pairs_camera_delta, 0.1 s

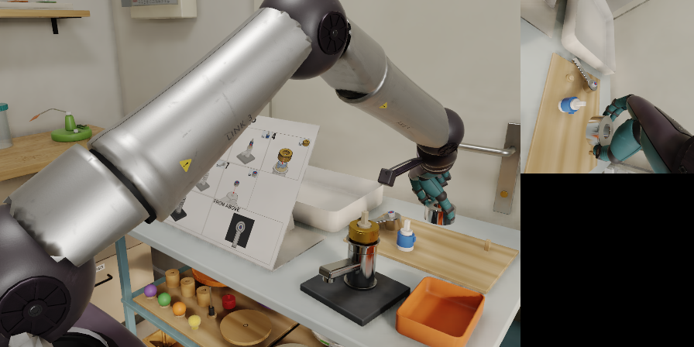R 358 66 888, 51 78 36, -17 -32 93, 51, tips 15 11 125, 24 78 125, 6 77 126, -10 43 56, -22 42 51. Base. Camera 462, -1 -95 -32

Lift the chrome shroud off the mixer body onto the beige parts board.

position x=+40 y=+22 z=+36 rotation rx=-0.1 ry=+2.1 rz=+0.1 grip=-15 thumb thumb_x=+1 thumb_y=+17 thumb_z=-1 index index_x=-1 index_y=-8 index_z=-1 middle middle_x=+0 middle_y=-9 middle_z=-2 ring ring_x=+0 ring_y=+0 ring_z=+0 little little_x=+1 little_y=-1 little_z=+0 | base forward=+0 left=+0 turn_left=+0.0
